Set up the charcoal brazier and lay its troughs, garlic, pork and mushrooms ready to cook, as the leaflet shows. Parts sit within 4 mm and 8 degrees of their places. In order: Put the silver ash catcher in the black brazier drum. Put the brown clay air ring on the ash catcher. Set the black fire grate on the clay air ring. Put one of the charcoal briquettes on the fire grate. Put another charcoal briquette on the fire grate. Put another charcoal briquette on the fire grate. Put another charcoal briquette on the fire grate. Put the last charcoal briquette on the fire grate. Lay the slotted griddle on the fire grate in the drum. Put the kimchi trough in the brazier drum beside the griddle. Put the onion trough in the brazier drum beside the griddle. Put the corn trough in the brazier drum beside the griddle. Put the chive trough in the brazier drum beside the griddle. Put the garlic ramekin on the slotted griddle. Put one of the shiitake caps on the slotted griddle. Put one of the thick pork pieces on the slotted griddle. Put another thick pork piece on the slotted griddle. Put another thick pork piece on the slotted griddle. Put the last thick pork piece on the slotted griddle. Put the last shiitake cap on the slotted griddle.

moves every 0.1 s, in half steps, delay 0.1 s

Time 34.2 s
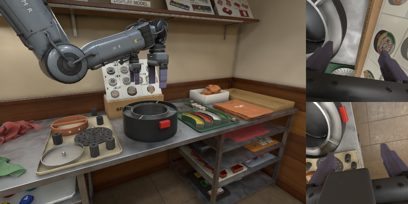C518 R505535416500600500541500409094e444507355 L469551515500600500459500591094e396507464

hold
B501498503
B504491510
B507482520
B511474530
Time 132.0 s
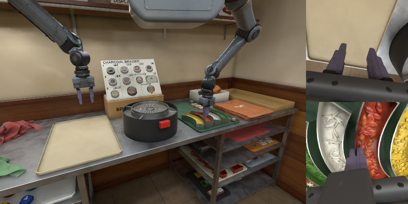C518 R587602493500600500409500458003e636474489 L416562441500600500590500544043e374441403

R468388497
R446396495499498502500e498460521
R427410494e468480540
R404434491498498499500e438506558
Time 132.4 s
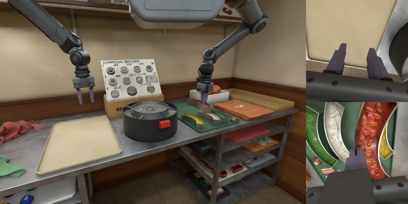C518 R580579492500600500409500457003e640463490 L416562441500600500590500544043e374441403

R388462485e405524570
R381484486500498500500e387530570
R383498487
R396502489
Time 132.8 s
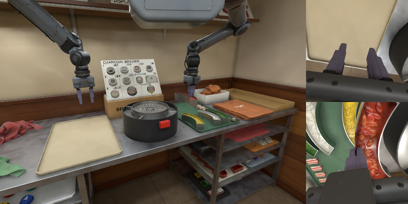C518 R554569490500600500410500456003e615469507 L416562441500600500590500544043e374441403

R409502489
R428502492499498502500
R446502492
R463500494
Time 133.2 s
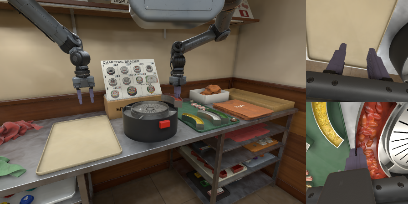C518 R536570488500600500410500456003e601473511 L416562441500600500590500544043e374441403

R474500498
R489502499
R498504499
hold
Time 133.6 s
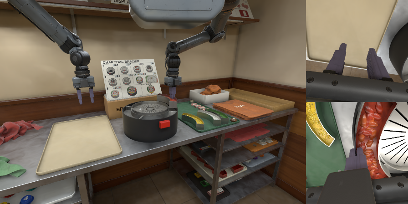C518 R530570487500600500411500455003e595475511 L416562441500600500590500544043e374441403

hold
hold
R502506501
R501514503500502500500
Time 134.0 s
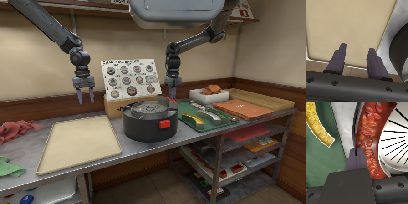C518 R531571487500600500411500455003e595475511 L416562441500600500590500544043e374441403

R502522501
R500526500
R500532500
R500532500
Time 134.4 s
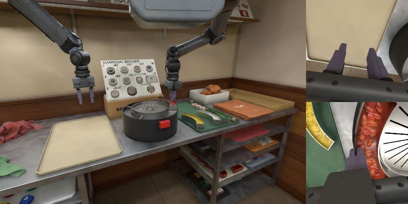C518 R531578487500600500410500456003e595478509 L416562441500600500590500544043e374441403

R500520500
hold
hold
hold
R500502500500500500511
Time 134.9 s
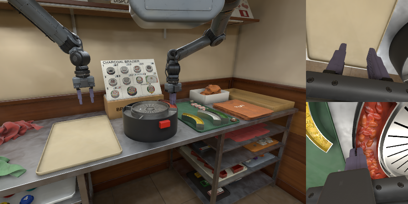C518 R531580487500600500410500456003e595479509 L416562441500600500590500544043e374441403

hold
hold
hold
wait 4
R500472500
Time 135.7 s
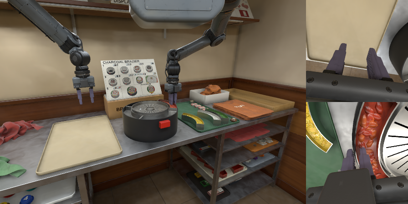C518 R531580487500600500410500456014e595480509 L416562441500600500590500544043e374441403

R508450502500500500503
R538462509e537466508
R572486513
R596504518
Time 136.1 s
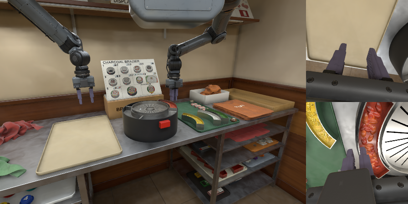C518 R537573488500600500410500456014e604473510 L416562441500600500590500544043e374441403

R609516520
R612522522500502500500
R612524519
R612526519500502500500
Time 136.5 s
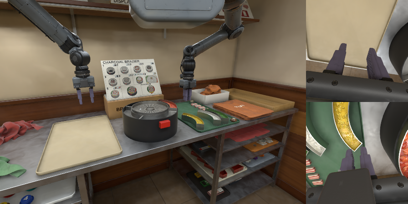C518 R560577493500600500410500457017e627468500 L416562441500600500590500544043e374441403

R609528520
R604528520e563474452
R601530518500502500500e552476457
R587528518
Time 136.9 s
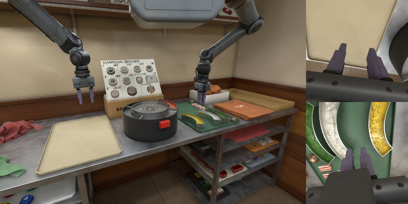C518 R584583497500600500409500458017e642463489 L416562441500600500590500544043e374441403

R572528513
R556526509
R544524507
R526520507
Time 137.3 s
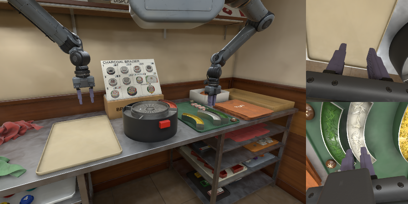C518 R598588499500600499409500458017e646462484 L416562441500600500590500544043e374441403

R512516504
hold
hold
hold
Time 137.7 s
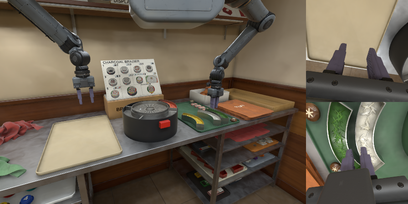C518 R602592500500600499409500458017e646463484 L416562441500600500590500544043e374441403

R500536500
R501568498
R497566496
R498544499
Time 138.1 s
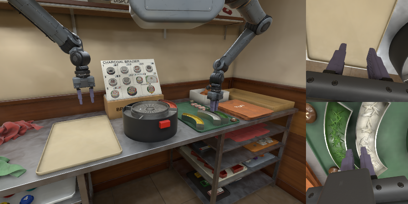C518 R602601500500600499409500458017e641469486 L416562441500600500590500544043e374441403

R502522501
hold
hold
R498500499500500500483
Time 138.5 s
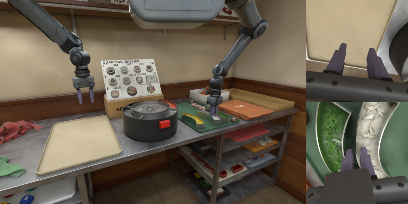C518 R602605500500600500409500458017e640471486 L416562441500600500590500544043e374441403

hold
hold
hold
hold
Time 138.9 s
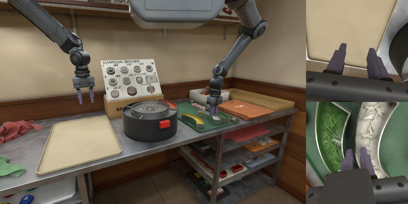C518 R602605500500600500409500458017e640471486 L416562441500600500590500544043e374441403

hold
hold
hold
R496462500500496500500e513472500
R488422501500490500500e529446497
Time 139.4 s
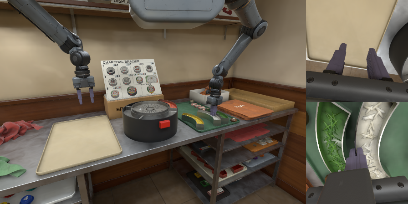C518 R602605500500600500409500458003e640471486 L416562441500600500590500544043e374441403

R469402504500480500500
R443402502499474502500
R417412504500468500500
R405426505500464500500
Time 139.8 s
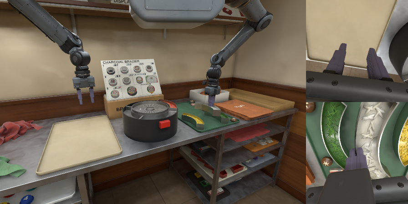C518 R593584500500600500417500444003e643460488 L416562441500600500590500544043e374441403

R393438506500462500500
R389448506500458500500e427494572
R385456506500456500500
R383460505498454499500
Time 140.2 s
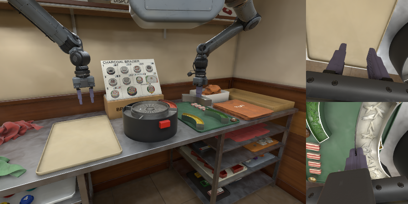C518 R569571501500600501439501421003e628459503 L416562441500600500590500544043e374441403

R381466504497454501500
R380470505499454502500
R380474505499452502500
R378476505499452502500
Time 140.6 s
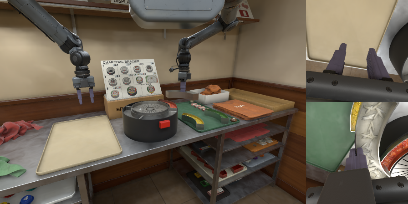C518 R543563502500600500471500404003e603459515 L416562441500600500590500544043e374441403

R378480505500454500500e378490527
R380482505500456500500e376488517
R378486505499458502500e380490505
R381490504499460502500
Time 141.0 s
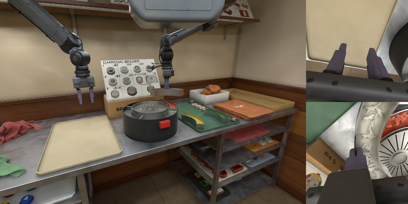C518 R519560503500600500502500400003e583458519 L416562441500600500590500544043e374441403

R383496505502462501500
R385504504502466501500
R400516502499474502500
R419528503499480502500
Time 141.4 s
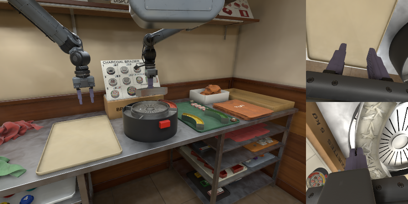C518 R493559504500600500531500405003e557457516 L416562441500600500590500544043e374441403

R446536504500484500500
R466538500500488500500
R484530501502494501500
R495522502
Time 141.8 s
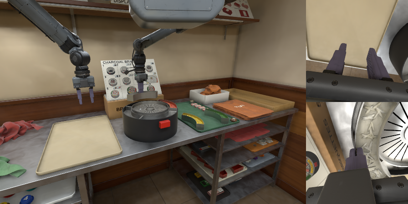C518 R479568505500600500543500410003e542462508 L416562441500600500590500544043e374441403

R501512503500498500500
R500506500
R500502500
hold
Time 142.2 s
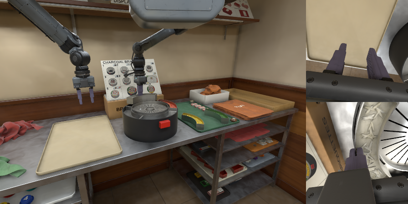C518 R479571505500600500544500410003e542463508 L416562441500600500590500544043e374441403

hold
R499506502
R501516503e499520493
R500522500e503532490
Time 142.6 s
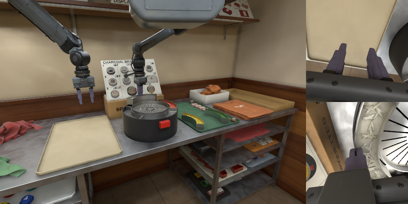C518 R479572505500600500544500410003e541464507 L416562441500600500590500544043e374441403

R500526500
R500530500
R499532502e497526485
R502520501e498522490
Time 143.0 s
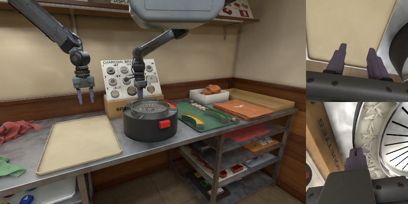C518 R478579505500600500544500410003e541471504 L416562441500600500590500544043e374441403

hold
R500500500
R500500500
R500502500500500500511
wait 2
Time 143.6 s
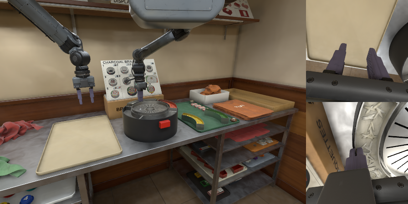C518 R479580505500600500544500410003e541472504 L416562441500600500590500544043e374441403

hold
hold
hold
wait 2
R509474500500504500500
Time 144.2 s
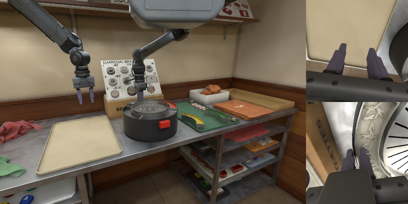C518 R479580505500600500544500410014e541472504 L416562441500600500590500544043e374441403

R526450502500510500503
R563452508500520500500
R599470509498530499500
R619486510498538499500
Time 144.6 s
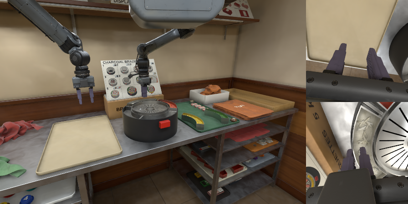C518 R492571506500600500531500405017e556468512 L416562441500600500590500544043e374441403

R621496511500542500500
R620502508500546500500
R620508508498550499500
R621512511498554499500
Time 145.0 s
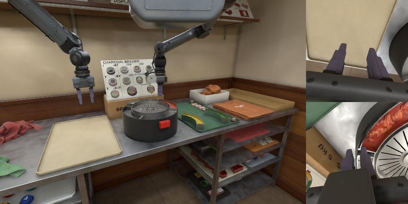C518 R518571508500600500496500400017e584468515 L416562441500600500590500544043e374441403

R621512511500556500500
R622514509500556500500
R619514510500556500500
R619516510500556500500
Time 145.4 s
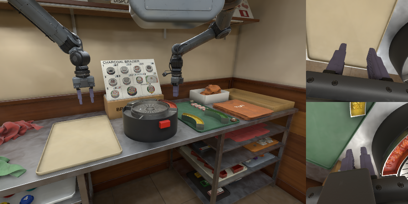C518 R545574511500600500454500411017e610469509 L416562441500600500590500544043e374441403

R619518510500556500500
R619520510498554499500
R617522509498550499500
R614526510500546500500e571482449
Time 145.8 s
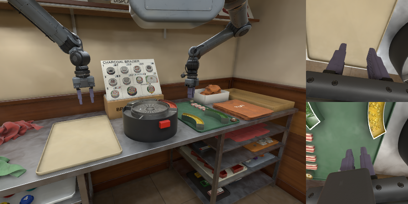C518 R568578513500600499425499434017e627467501 L416562441500600500590500544043e374441403

R611530508501542498500
R596530509501534498500
R578532506502526501500
R558534505502518501500
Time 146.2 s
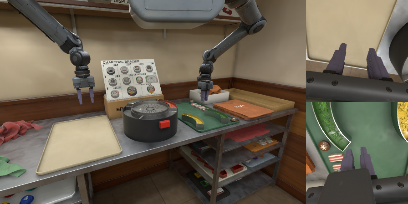C518 R591584515500600500409500459017e640465490 L416562441500600500590500544043e374441403

R543532504500512500500
R523526503500508500500
R511520501500506500500
hold
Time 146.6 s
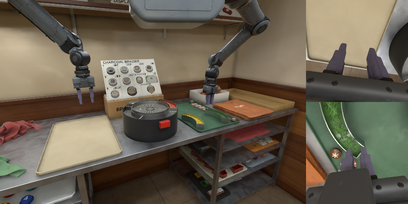C518 R599591515500600500405500467017e642466487 L416562441500600500590500544043e374441403

R500502500
hold
hold
B497502502
B488509506
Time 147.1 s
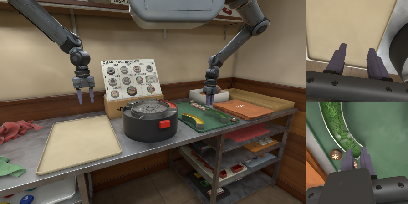C518 R599592515500600500405500468017e642467487 L416562441500600500590500544043e374441403

B476518510
B466526515
B459531518
B456532519
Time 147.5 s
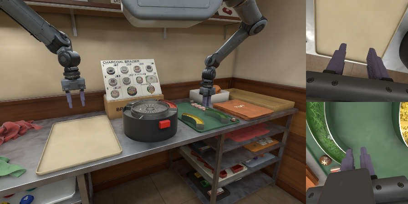C518 R587592503500600500407500464017e630467476 L407562421500600500588500548043e367441381

B457531519
B462527517
B472521513
B484512507
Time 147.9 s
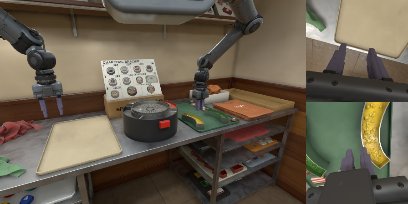C518 R572592487500600500409500459017e617467464 L397562396500600500585500552043e359441355

hold
hold
hold
hold
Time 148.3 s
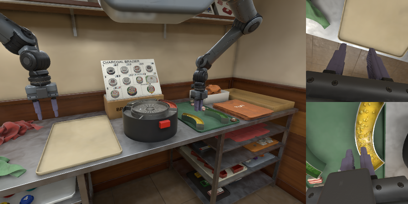C518 R572591487500600500409500459017e617467463 L397562395500600500585500552043e359441353

hold
hold
R501536498
R502568497500498500500
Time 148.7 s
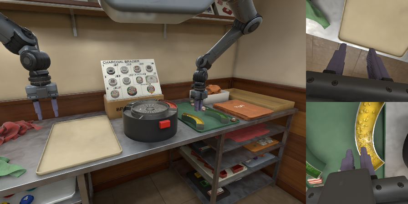C518 R572592487500600500409500459017e617467463 L397562395500600500585500552043e359441353

R499566494
R501544498
R502522501
hold
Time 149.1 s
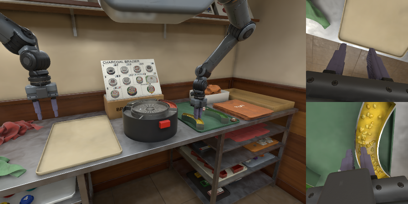C518 R572605486500600500409500458017e611475464 L396562395500600500585500552043e359441353

R500500500
R500500500500500500483
hold
hold
hold
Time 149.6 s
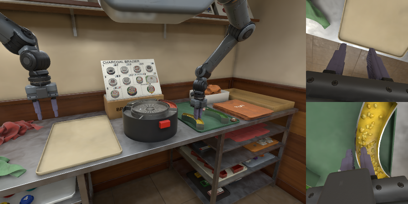C518 R572605487500600500409500458004e611475464 L396562395500600500585500552043e359441353

hold
hold
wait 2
R500460500
R498418499500502500500
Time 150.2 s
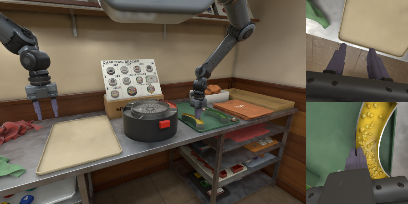C518 R572604486500600499409500458003e610475464 L396562395500600500585500552043e359441353

R497392498500514500500
R485384486500530500500
R463390469500542500500e531452489
R444404454499552502500
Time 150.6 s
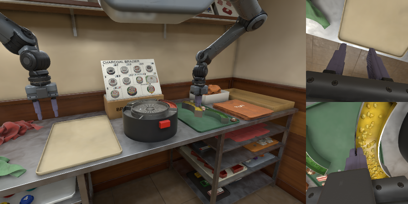C518 R568578483500600501403500477003e622461460 L397562395500600500585500552043e359441353

R428424441499558502500
R419442430498564499500
R410460422498566499500
R406472420500568500500
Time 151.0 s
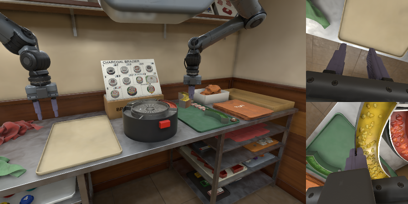C518 R551564468500600500403500525003e617463464 L396562395500600500585500552043e359441353

R406482420499568502500e422544547
R405488419499566502500e402546551
R406494420499564502500e378532559
R410500422499558502500e356510564
